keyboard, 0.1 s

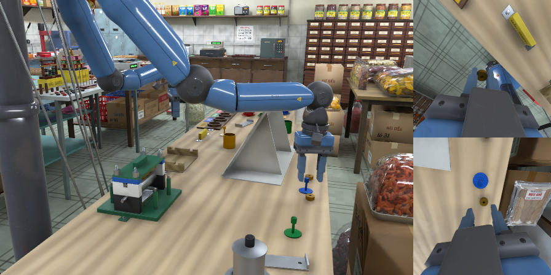R 287 381 932, 0 100 0, 100 0 -3, 41. L -138 357 1601, 0 100 0, 31 0 -95, 23. Base. Camera 1273, 0 28 96, 100 -1 0

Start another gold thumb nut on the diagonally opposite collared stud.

R> d1 L> x23
